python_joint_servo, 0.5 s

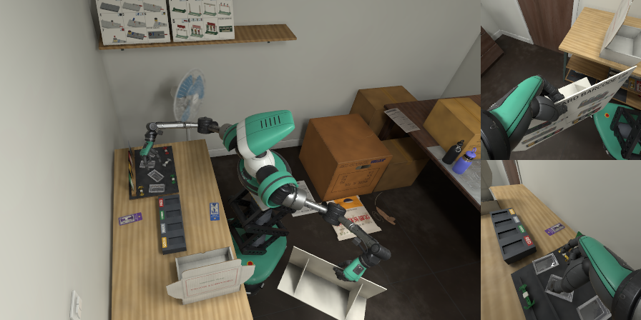R joints 44 66 -19 80 105 -79 -14, 520 -379 159, -20 44 -87, 92 40 -1, 48, tips 15 3 125, 16 89 126, 6 44 74, -10 40 66, -21 39 59. L joints -60 33 111 82 102 -114 -15, -16 624 228, 4 -56 -83, -83 -47 28, 0, tips 15 -40 124, 20 -53 126, 4 -52 125, -12 -50 122, -27 -48 109. Torso joints 226. Base. Camera 752 961 1553, -37 -60 -71, -88 46 7
right.servo_j([0.761, 1.156, -0.334, 1.404, 1.833, -1.372, -0.239])
right.gripper.move(0.048)
right.move_thumb(0.015, 0.003, 0.125)
right.move_index(0.016, 0.089, 0.126)
right.move_middle(0.006, 0.044, 0.074)
right.move_ring(-0.010, 0.040, 0.066)
right.move_little(-0.021, 0.039, 0.059)
left.servo_j([-1.044, 0.569, 1.944, 1.436, 1.776, -1.998, -0.253])
left.gripper.move(0.000)
left.move_thumb(0.015, -0.040, 0.124)
left.move_index(0.020, -0.053, 0.126)
left.move_middle(0.004, -0.052, 0.125)
left.move_ring(-0.012, -0.050, 0.122)
left.move_little(-0.027, -0.048, 0.109)
torso.move(0.226)
base.move(0.000, 0.000, 0.000)

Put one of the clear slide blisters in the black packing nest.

right.servo_j([0.616, 1.145, -0.307, 1.327, 1.864, -1.302, -0.398])
right.move_thumb(0.015, 0.004, 0.125)
right.move_index(0.016, 0.090, 0.125)
right.move_middle(0.006, 0.043, 0.075)
right.move_ring(-0.010, 0.040, 0.067)
left.servo_j([-1.045, 0.569, 1.945, 1.436, 1.776, -1.999, -0.252])
left.move_thumb(0.018, -0.069, 0.110)
left.move_index(0.019, -0.032, 0.116)
left.move_middle(0.004, -0.048, 0.123)
left.move_ring(-0.012, -0.047, 0.120)
left.move_little(-0.028, -0.048, 0.108)
